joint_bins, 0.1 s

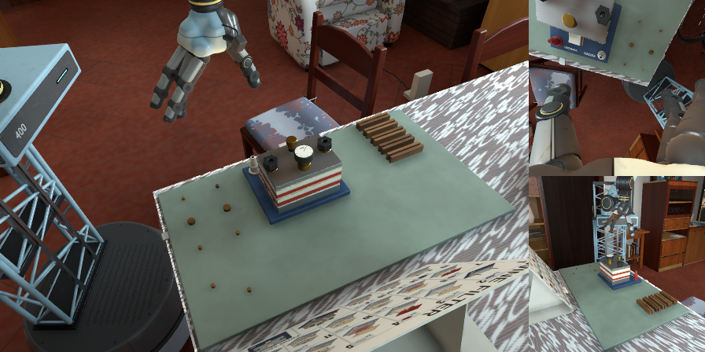R joints -58 35 -66 123 38 51 111, 564 41 277, -6 -5 -100, -78 -63 8, 152, tips 0 -93 176, 30 124 157, 0 91 178, -30 124 157. Torso joints 547. Base. Camera 719 -607 709, -9 68 -73, 100 3 -9

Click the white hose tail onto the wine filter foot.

done
